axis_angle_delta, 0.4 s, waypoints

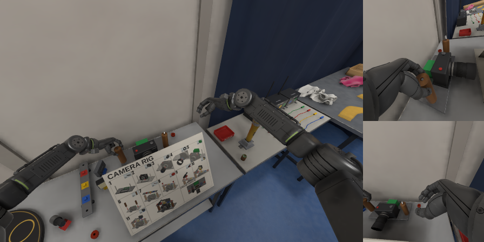R 643 -22 1120, -24 64 -73, 94 34 -1, 20, tips 12 23 105, 20 55 105, 5 56 105, -9 33 56, -19 34 49. L 520 370 936, -2 -41 -91, -98 17 -5, 24, tips 12 -21 104, 19 -57 105, 4 -60 105, -9 -36 47, -18 -35 43. Base. Camera 136 11 1556, 71 8 -70, 11 -99 0

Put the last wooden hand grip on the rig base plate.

right position: 0.0 0.0 0.0; thumb: -0.1 0.0 -0.1; index: 0.0 0.0 0.0; middle: 0.0 -0.1 0.0; ring: 0.0 0.1 -0.1; little: 0.0 0.0 -0.1
left position: -0.1 0.0 -2.9; rotation: 0.94 0.01 0.35 0.2; gripper: 1.0; thumb: 0.2 -2.0 -0.7; index: 0.0 0.9 -0.3; middle: 0.1 1.3 -0.5; ring: 0.0 0.1 0.0; little: 0.0 0.0 0.0
base: 0.0 0.0 0.0
